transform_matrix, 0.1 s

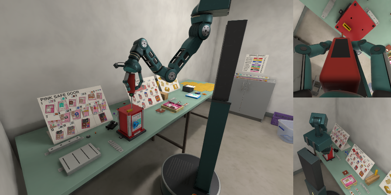R 350 395 343, 3 2 -100, -8 -100 -2, 37, tips 0 -31 151, 25 14 150, -18 11 150. Base. Camera -67 1010 559, 44 -83 -35, -88 -47 1
matrix: 0.996 -0.079 0.032 0.350 -0.079 -0.997 0.022 0.395 0.030 -0.025 -0.999 0.343; gripper: 0.037; thumb: 0.000 -0.031 0.151; index: 0.025 0.014 0.150; middle: -0.018 0.011 0.150
base: 0.000 0.000 0.000

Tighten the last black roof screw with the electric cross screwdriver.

matrix: 0.958 -0.284 0.035 0.334 -0.285 -0.959 0.015 0.342 0.030 -0.024 -0.999 0.346; gripper: 0.023; thumb: 0.000 0.003 0.132; index: -0.015 -0.011 0.119; middle: 0.017 -0.009 0.123
